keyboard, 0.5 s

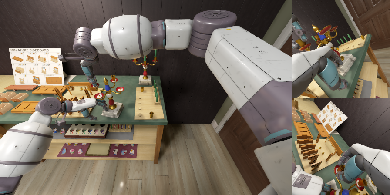R -307 330 548, 2 100 0, -52 1 85, 23, tips 21 37 153, 34 80 155, 10 81 154. L -295 515 472, 26 93 26, -69 36 -63, 61, tips 22 -17 153, 30 -99 155, 6 -99 155. Base. Head -24 40. Camera 557, 0 63 77, 100 0 0

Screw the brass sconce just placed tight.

R> d1 w1 q39 x1 L> x4
